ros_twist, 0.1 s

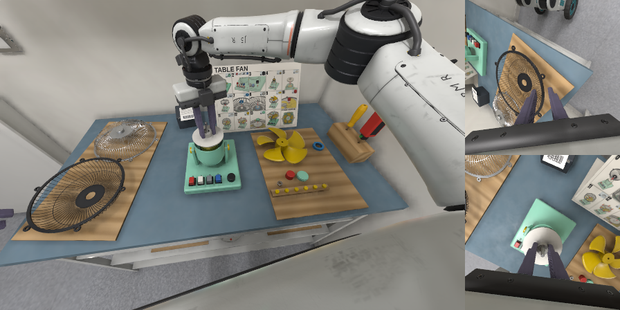R 542 -45 192, 1 0 -100, 24 -97 0, 27. L 445 549 100, 27 -47 -84, -41 73 -54, 29. Base. Head -15 50. Camera 142 -21 535, 62 -17 -76, -27 -96 0

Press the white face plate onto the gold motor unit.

right_twist: {linear: {x: 0.001, y: 0.001, z: -0.021}, angular: {x: 0.00, y: 0.00, z: 0.00}}
right_gripper: {position: 0.016}
left_twist: {linear: {x: 0.000, y: 0.000, z: 0.000}, angular: {x: 0.00, y: 0.00, z: 0.00}}
left_gripper: {position: 0.029}
cmd_vel: {linear: {x: 0.000, y: 0.000}, angular: {z: 0.00}}
head: {pan: 0.00, tilt: 0.00}
